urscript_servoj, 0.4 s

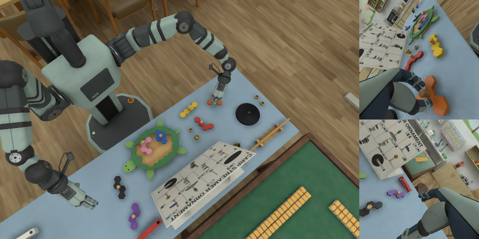R joints 170 -6 -36 118 -31 -20 -11, 459 -322 959, 0 0 -100, 100 0 0, 81, tips 13 -11 103, 20 89 104, 5 90 105, -8 33 56. L joints 129 45 -8 74 -28 -52 -87, 505 409 750, 1 0 -100, -39 92 0, 26, tips 12 -20 105, 20 -59 105, 6 -59 105, -8 -34 56. Torso joints 551. Base. Camera 732 -116 1797, -25 27 -93, 73 68 0
servoj([2.9650, -0.1010, -0.6312, 2.0597, -0.5453, -0.3451, -0.1992]) # right
rq_move(0) # right
set_thumb([0.013, -0.011, 0.103]) # right
set_index([0.020, 0.089, 0.104]) # right
set_middle([0.005, 0.090, 0.105]) # right
set_ring([-0.008, 0.033, 0.056]) # right
servoj([2.2497, 0.7803, -0.1436, 1.2901, -0.4818, -0.9087, -1.5114]) # left
rq_move(172) # left
set_thumb([0.012, -0.020, 0.105]) # left
set_index([0.020, -0.059, 0.105]) # left
set_middle([0.006, -0.059, 0.105]) # left
set_ring([-0.008, -0.034, 0.056]) # left
set_torso([0.551])
set_base([0.000, 0.000, 0.0000])

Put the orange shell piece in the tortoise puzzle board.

set_thumb([0.013, -0.010, 0.103]) # right
set_index([0.019, 0.089, 0.104]) # right
set_ring([-0.008, 0.033, 0.055]) # right
rq_move(208) # left
set_thumb([0.013, -0.027, 0.105]) # left
set_index([0.020, -0.055, 0.105]) # left
set_middle([0.006, -0.054, 0.105]) # left
set_base([0.000, 0.000, 0.0002])
